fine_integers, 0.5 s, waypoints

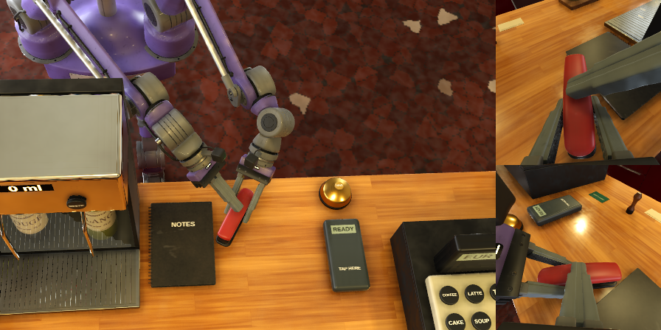R 559 318 99, 50 59 -63, 77 -64 0, 0. L 557 323 52, 64 -37 -68, -50 -87 0, 37. Camera 1178 175 1465, -47 11 -88, 8 99 9
55856,31779,9919,-23144,-10804,-10969,0,55708,32325,5172,26082,-6943,11426,3730

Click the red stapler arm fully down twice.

56080,31621,11063,-23195,-10845,-10815,23,55698,32324,5560,26023,-6906,11529,2734
